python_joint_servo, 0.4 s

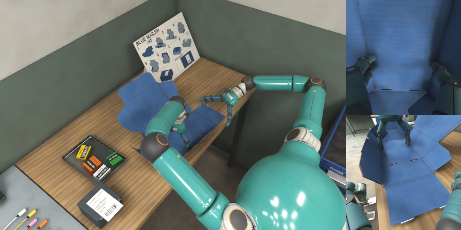R joints 68 99 -47 106 161 -47 6, 512 -226 40, 22 87 -44, 97 -23 2, 126, tips 0 -102 126, 12 102 129, -12 102 129. L joints 145 41 -108 86 121 -72 66, 530 9 18, 0 0 -100, -100 -3 0, 115, tips 0 66 145, 12 -66 146, -12 -66 146. Torso joints 342. Base. Camera -53 616 1053, 49 -49 -72, -71 -70 0
right.servo_j([1.182, 1.722, -0.816, 1.847, 2.808, -0.813, 0.102])
right.gripper.move(0.126)
right.move_thumb(0.000, -0.102, 0.126)
right.move_index(0.012, 0.102, 0.129)
right.move_middle(-0.012, 0.102, 0.129)
left.servo_j([2.532, 0.713, -1.884, 1.501, 2.104, -1.248, 1.157])
left.gripper.move(0.115)
left.move_thumb(0.000, 0.066, 0.145)
left.move_index(0.012, -0.066, 0.146)
left.move_middle(-0.012, -0.066, 0.146)
torso.move(0.342)
base.move(0.000, 0.000, 0.000)

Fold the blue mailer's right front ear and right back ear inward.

right.servo_j([1.274, 1.492, -0.767, 1.734, 2.523, -0.794, 0.368])
right.move_thumb(0.000, -0.102, 0.125)
right.move_middle(-0.012, 0.103, 0.128)
left.servo_j([2.514, 0.704, -1.889, 1.493, 2.106, -1.243, 1.149])
left.gripper.move(0.116)
left.move_thumb(0.000, 0.067, 0.146)
left.move_index(0.012, -0.066, 0.147)
